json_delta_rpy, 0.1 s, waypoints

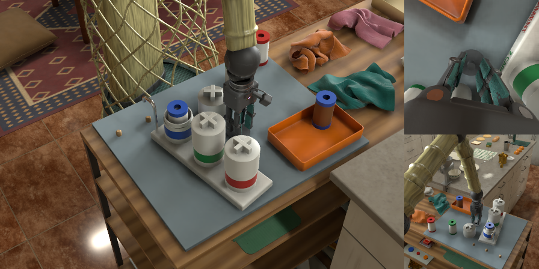R 694 -439 851, -1 0 -100, -16 -99 0, 32. Camera 1242 -1319 1940, -41 53 -74, 81 59 -2

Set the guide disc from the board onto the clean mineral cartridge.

{"arm": {"position": {"x": 0.0, "y": 0.2, "z": -7.1}, "rotation": {"roll": 0.0, "pitch": -0.2, "yaw": -0.3}}}
